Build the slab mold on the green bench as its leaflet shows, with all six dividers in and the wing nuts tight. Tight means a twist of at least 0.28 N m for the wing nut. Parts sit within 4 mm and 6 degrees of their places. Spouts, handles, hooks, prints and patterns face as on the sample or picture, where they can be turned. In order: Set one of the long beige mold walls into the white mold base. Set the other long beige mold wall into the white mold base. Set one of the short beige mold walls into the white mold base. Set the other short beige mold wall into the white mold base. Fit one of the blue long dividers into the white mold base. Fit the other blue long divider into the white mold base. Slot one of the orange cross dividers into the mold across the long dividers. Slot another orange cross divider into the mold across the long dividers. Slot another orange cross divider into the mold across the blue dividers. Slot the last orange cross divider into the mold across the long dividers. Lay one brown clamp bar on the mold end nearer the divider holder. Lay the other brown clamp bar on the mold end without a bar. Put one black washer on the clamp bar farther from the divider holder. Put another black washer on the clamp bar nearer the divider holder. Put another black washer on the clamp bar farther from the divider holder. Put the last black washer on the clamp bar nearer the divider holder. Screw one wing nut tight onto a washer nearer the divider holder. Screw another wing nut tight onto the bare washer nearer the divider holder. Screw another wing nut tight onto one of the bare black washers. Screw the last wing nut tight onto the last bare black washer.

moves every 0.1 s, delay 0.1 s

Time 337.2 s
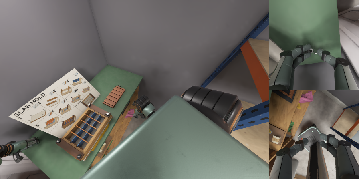C553 R511675310500600500599500512030t500476645i512523646m488523646e562625250 L326678264487595527422508438015t500516644i512483646m488484645e399610204

hold
hold
hold
Lt500501500i500501500m500499500
Lt500504501i500497501m500496501
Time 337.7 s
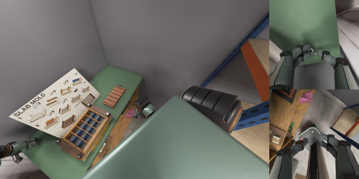C553 R511675310500600500599500512030t500476645i512523646m488523646e562625250 L326678263487595527422508438015t500516644i512483646m488484645e399610203

Lt500507501i500495501m500494501
Li500494501m500494501
Li500493501m500495501
Lt500503501i500494501
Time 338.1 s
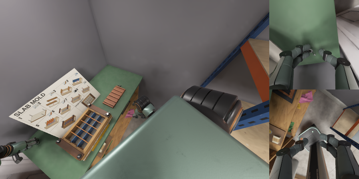C553 R511675311500600500599500512030t500476645i512523646m488523646e562625250 L326678263487595527422508438023t500521645i512482646m488480646e399610203

Li500495500m500499500
Lt500503501i500496501
hold
Li500501500
